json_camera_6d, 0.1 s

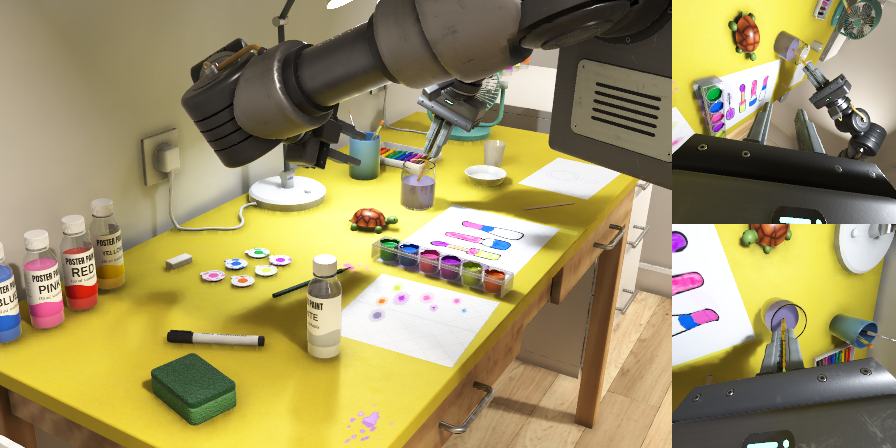R 179 -139 1527, -31 79 53, -80 -52 30, 6. L 30 -123 1330, 69 22 69, 22 -97 9, 33. Camera 591, 1 -92 -40
{"right": {"position": [0.179, -0.139, 1.527], "rotation": [-0.514, 0.335, -0.790, -0.801, -0.517, 0.302], "gripper": 0.006}, "left": {"position": [0.030, -0.123, 1.330], "rotation": [-0.688, -0.087, 0.721, 0.217, -0.972, 0.090], "gripper": 0.033}}

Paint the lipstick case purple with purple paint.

{"right": {"position": [0.179, -0.140, 1.527], "rotation": [-0.515, 0.335, -0.789, -0.800, -0.518, 0.302], "gripper": 0.000}, "left": {"position": [0.030, -0.123, 1.330], "rotation": [-0.688, -0.087, 0.721, 0.217, -0.972, 0.090], "gripper": 0.033}}
